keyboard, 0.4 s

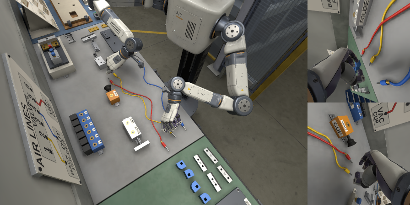R -206 778 677, -31 88 35, -74 0 -67, 13, tips 17 27 107, 17 67 108, 6 43 74, -10 40 66, -21 39 60. L 132 783 313, 47 71 -52, 76 -4 65, 15, tips 17 -26 106, 17 -68 107, 6 -43 74, -10 -40 66, -21 -39 60. Base. Camera 842, 3 86 51, 100 -4 0

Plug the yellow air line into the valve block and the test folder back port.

R> a2 f14 w3 i1 j1 L> a15 f7 w9 k6 e2 l2
